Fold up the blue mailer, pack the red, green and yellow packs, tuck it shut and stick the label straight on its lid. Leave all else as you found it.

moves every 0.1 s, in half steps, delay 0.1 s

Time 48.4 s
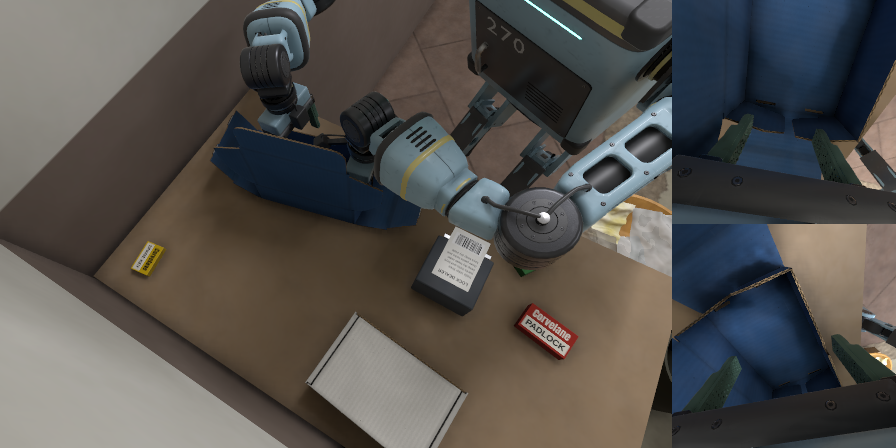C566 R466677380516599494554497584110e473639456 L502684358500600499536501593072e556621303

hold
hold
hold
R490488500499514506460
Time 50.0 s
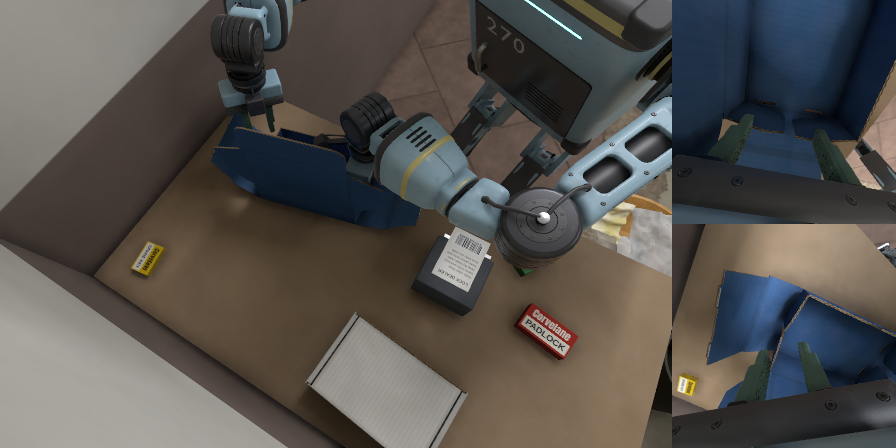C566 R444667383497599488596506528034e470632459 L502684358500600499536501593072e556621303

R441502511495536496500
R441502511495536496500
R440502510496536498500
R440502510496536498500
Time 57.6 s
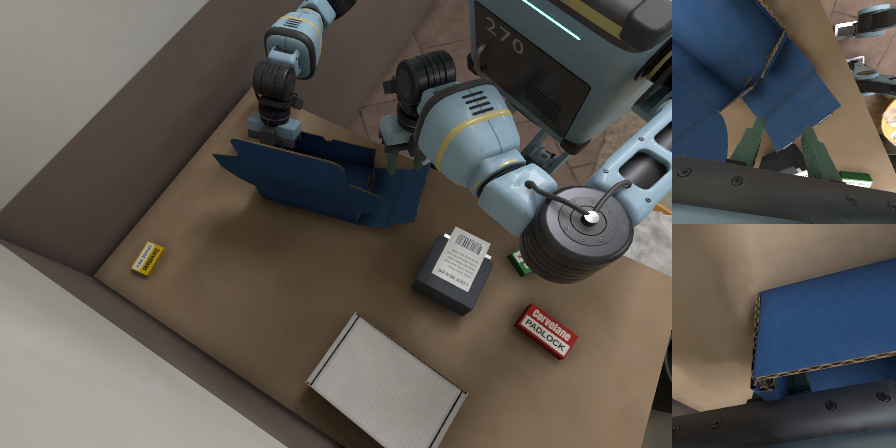C566 R447699378485589457595501468009e485654472 L522667356495599486598507517044e560607295

L530502483495536494497
L530502483496538495500
L530504483496538495497
R505520496 L538516481498536494500
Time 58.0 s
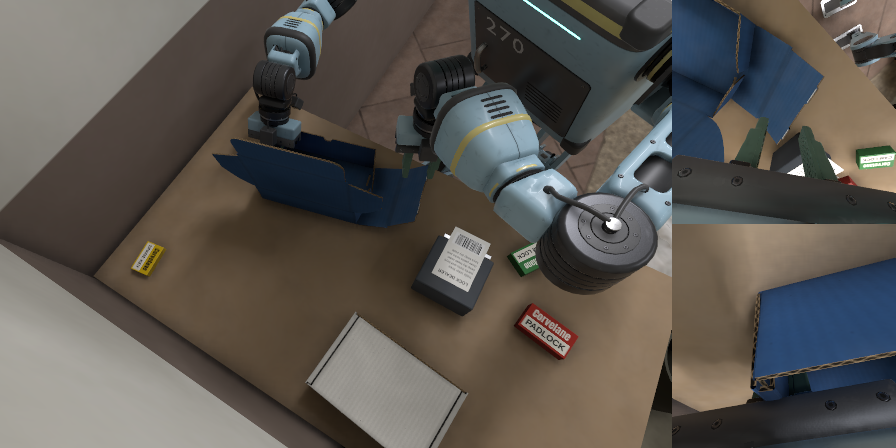C566 R447699378485589457595501468009e485654472 L529667353495599484599504489038e563605291

L547532480498530494500
L555556477498518497500
L556574478
L538556487
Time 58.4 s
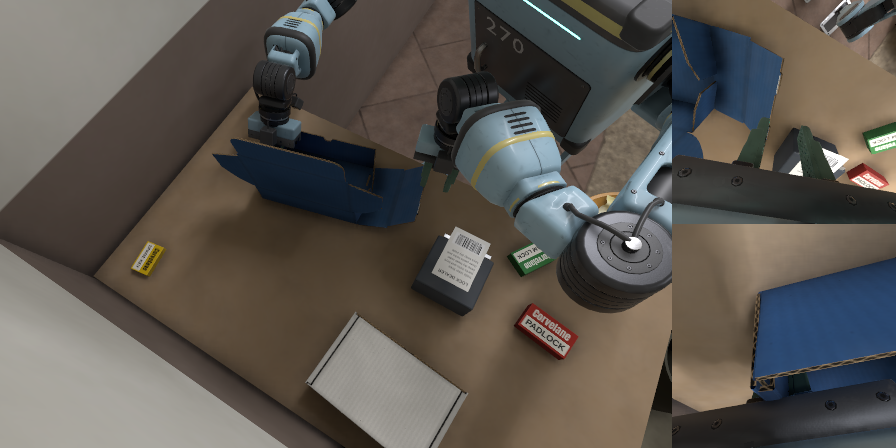C566 R447699378485589457595501468009e485654472 L539674348494599484595500468035e569607286

L514522495
hold
hold
hold
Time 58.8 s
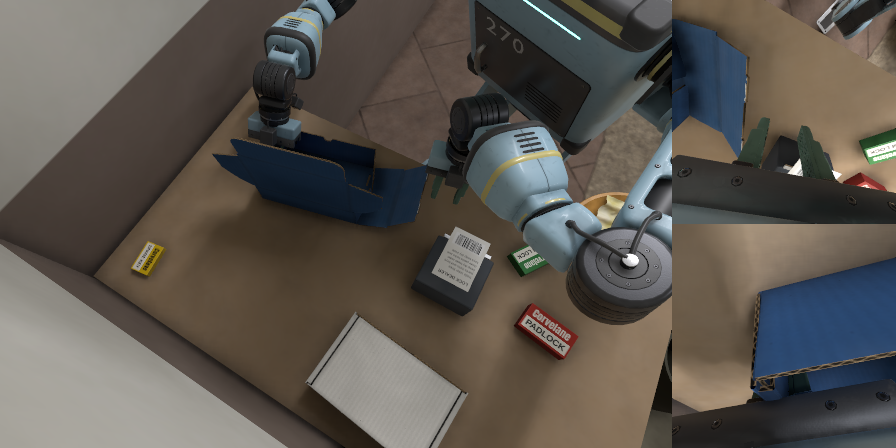C566 R447699378485589457595501468009e485654472 L544681347494598484595500468035e572612284

hold
L500498500
hold
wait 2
L497536500
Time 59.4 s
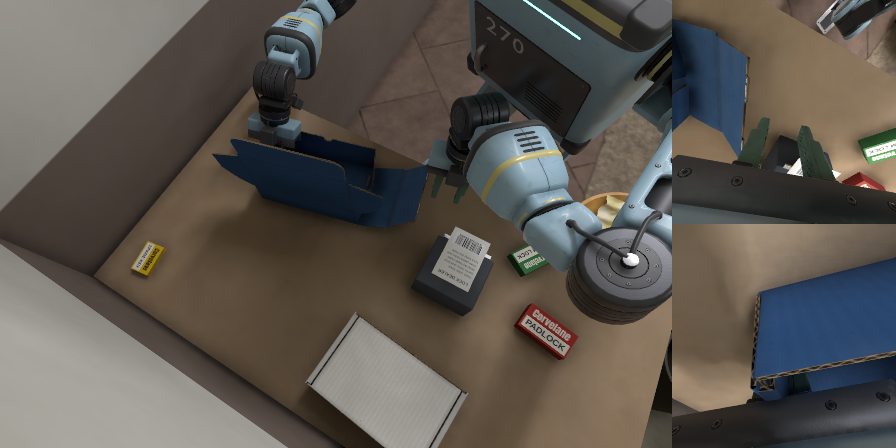C566 R447699378485589457595501468009e485654472 L544680347494599484595500468035e572612284

L493562500
L473536508502502503500
L450490517503502508500
L438468521503500510500
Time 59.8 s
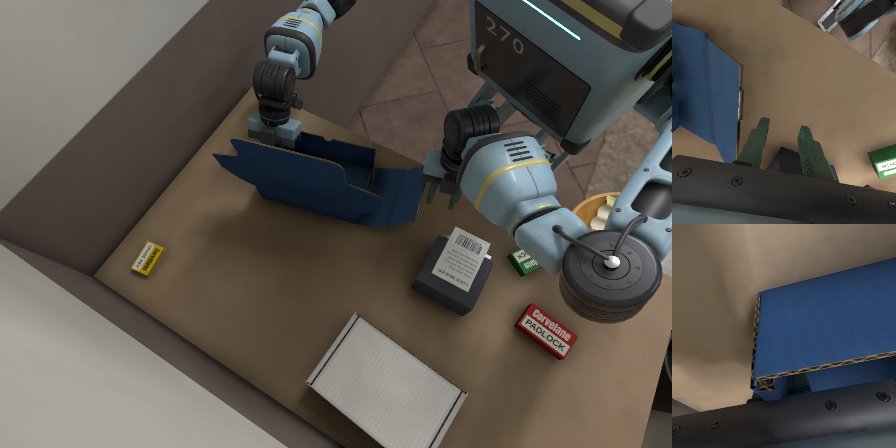C566 R447699378485589457595501468009e485654472 L542688348494599484595501467035e571617285

L438466521503500510500
L437466519504502509500e474476519
L437468519504502509500
L434476522505502516500
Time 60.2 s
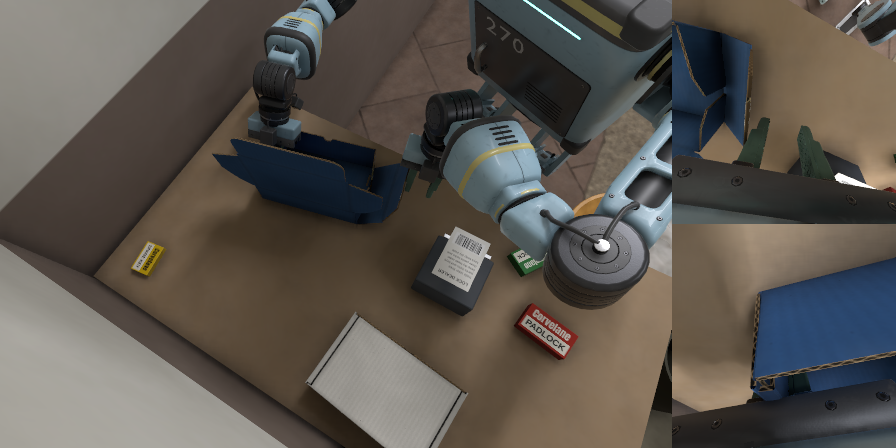C566 R447699378485589457595501468009e485654472 L529681352486598487594509467035e566612289

L430486523508502524500
L430498523512502529500
L431508521513502530500
L440516520512504529500
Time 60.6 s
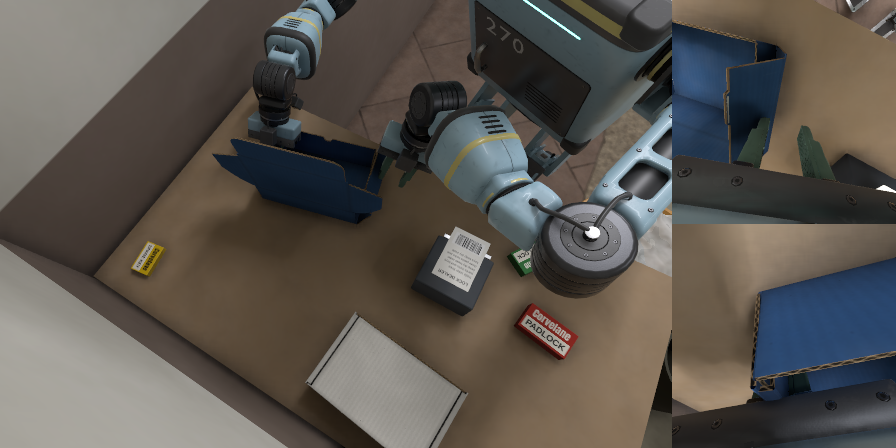C566 R447699378485589457595501468009e485654472 L514677357471595492591525467035e563612292

L450524517508504524500
L460530513505502516500
L468534511
L482536506491498494500
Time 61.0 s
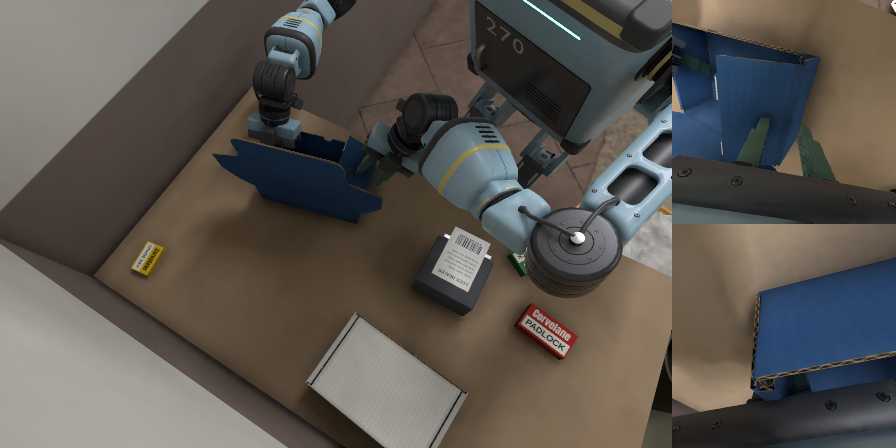C566 R447699378485589457595501468009e485654472 L503680361454589499584543467035e563618293

L492536503478494484500
L498538501470492477500
L500536500469492475500
L503538498468492474500
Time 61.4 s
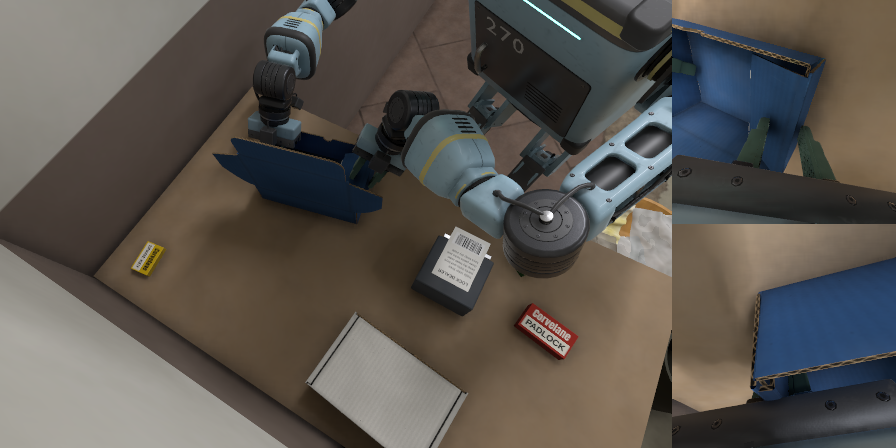C566 R447699378485589457595500468009e485654472 L500687362461591486588532466036e556619302

L503538498469492475500
L503538498469492475500
L503532498470492477500
L503520498482496486500
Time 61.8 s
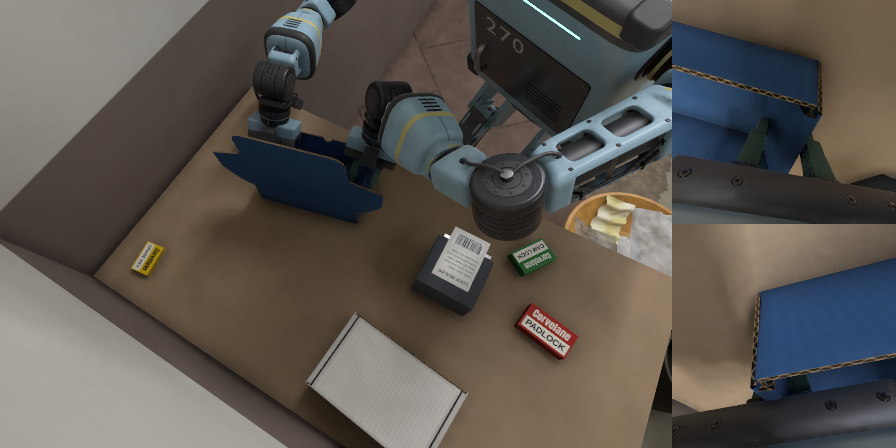C566 R447699378485589458595501468009e485654472 L500694362479591464594509466036e548621317

hold
L500502497499500498500
hold
hold
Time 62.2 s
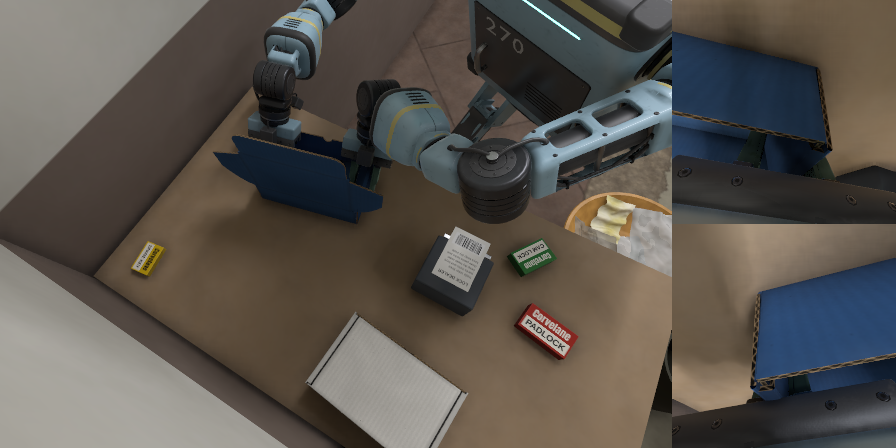C566 R447699378485589458595500468009e485654472 L501696362485589456595500468036e546622323

L505504496500500500465
L511506494
L511506494
L511506494
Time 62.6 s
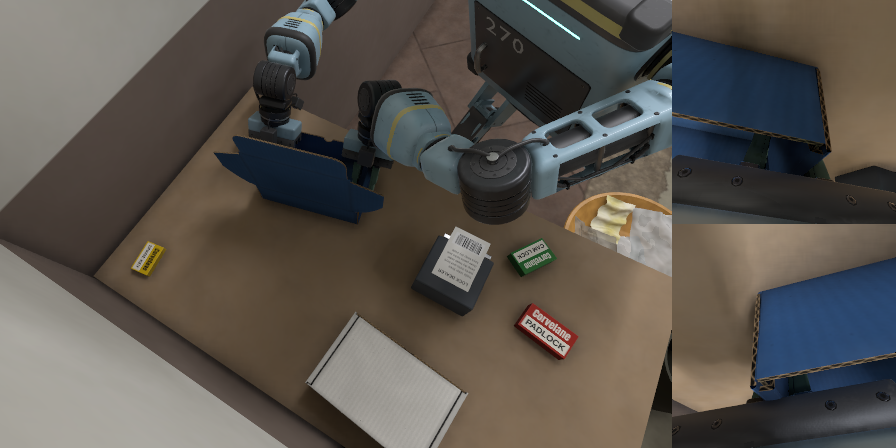C566 R447699378485589458595500468009e485654472 L501696361484588456595501468026e546622322

hold
hold
hold
L498522501500500500497
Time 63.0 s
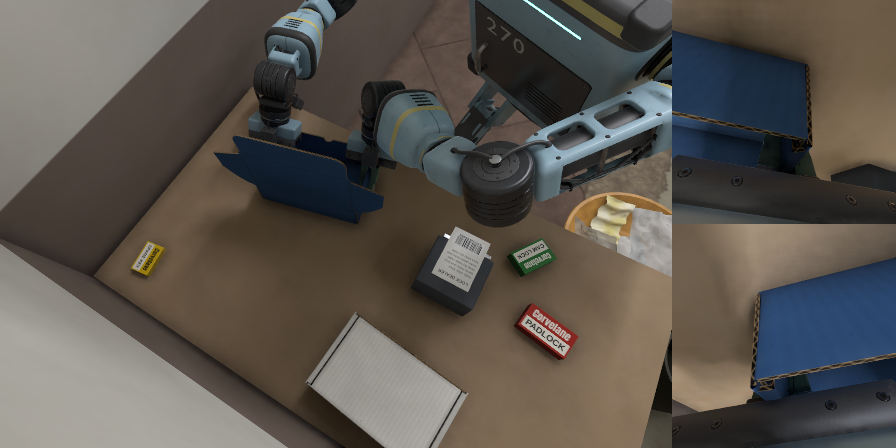C566 R447699378485589458595500468009e485654472 L503696361485588456595500468009e546622321

L501536502500498500500
L501548502
L501550502500498500507
L500544497
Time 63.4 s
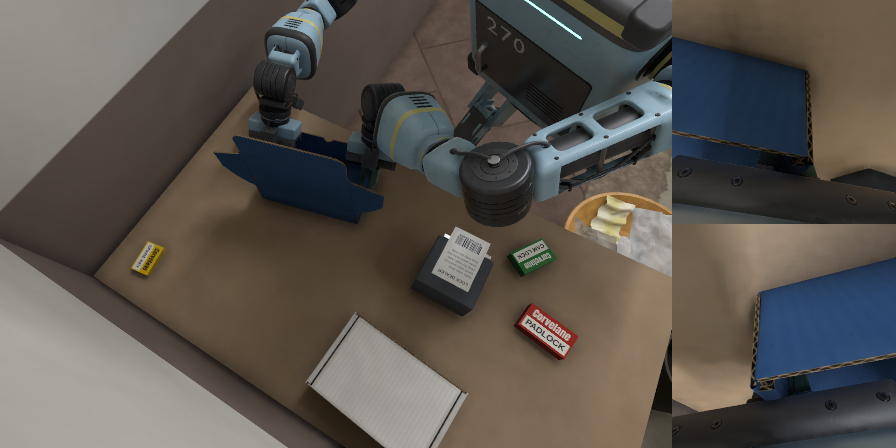C566 R447699378485589458595500468009e485654472 L503699361486589457595500468010e547623322

hold
L501526494
L501514494
L499510496
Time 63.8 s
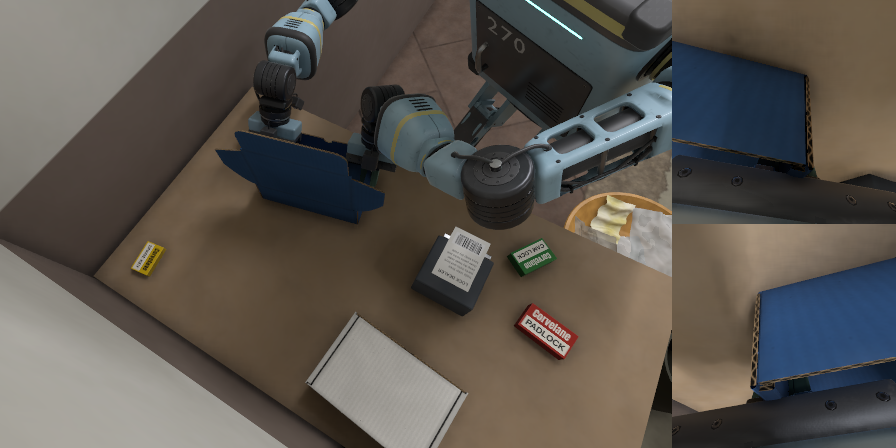C566 R447699378485589457595500468009e485654472 L504699362486590459595501469010e547624321

hold
hold
R499516496496500501497 L496508495493500500504
R498512494 L496506495
